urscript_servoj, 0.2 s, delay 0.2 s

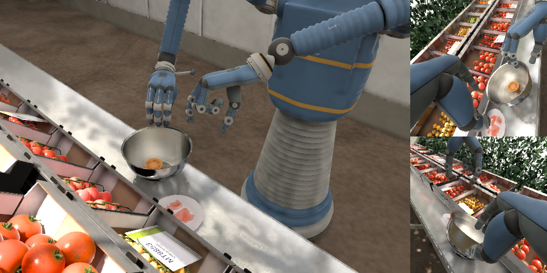R joints 123 21 -14 103 -60 64 15, 764 -369 1002, 51 29 -81, 70 40 59, 50, tips 26 37 198, 37 112 199, 7 113 199, -22 113 193. L joints 115 9 55 79 -92 -15 21, 839 -130 1134, 37 -9 -93, -48 83 -27, 54, tips 26 -20 198, 27 -129 200, 11 -70 119, -18 -65 106. Torso joints 342. Camera 1615 334 1731, -69 -42 -59, -53 84 3
servoj([2.1473, 0.3727, -0.2370, 1.8015, -1.0553, 1.1238, 0.2630]) # right
rq_move(172) # right
set_thumb([0.026, 0.037, 0.198]) # right
set_index([0.037, 0.112, 0.199]) # right
set_middle([0.007, 0.113, 0.199]) # right
set_ring([-0.022, 0.113, 0.193]) # right
servoj([2.0068, 0.1647, 0.9530, 1.3813, -1.6102, -0.2666, 0.3661]) # left
rq_move(166) # left
set_thumb([0.026, -0.020, 0.198]) # left
set_index([0.027, -0.129, 0.200]) # left
set_middle([0.011, -0.070, 0.119]) # left
set_ring([-0.018, -0.065, 0.106]) # left
set_torso([0.342])

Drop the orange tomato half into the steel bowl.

servoj([2.3449, 0.3968, -0.3704, 1.9464, -1.1726, 1.1429, 0.3085]) # right
rq_move(171) # right
set_index([0.037, 0.113, 0.200]) # right
servoj([2.0062, 0.1633, 0.9522, 1.3794, -1.6140, -0.2655, 0.3696]) # left
set_thumb([0.027, -0.020, 0.198]) # left
